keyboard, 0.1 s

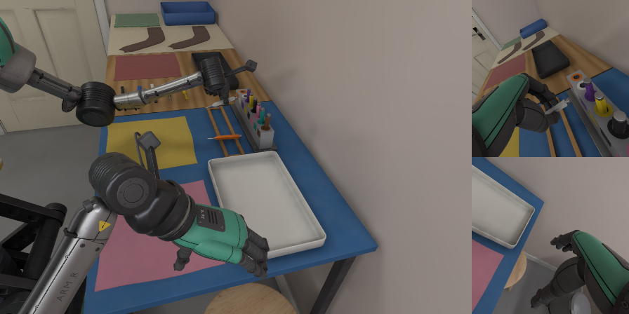R -6 419 253, 0 100 0, 98 0 17, 96, tips 15 -12 123, 21 106 124, 4 106 125, -13 107 122, -28 104 102. L -11 487 862, 21 94 26, 25 20 -95, 9, tips 15 -34 124, 24 -58 126, 6 -58 126, -10 -41 60, -22 -40 54. Base. Camera 1349, 3 64 76, 100 -5 0

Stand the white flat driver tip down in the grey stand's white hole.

L> d3 r13 w5 k1 e2 l6 x9
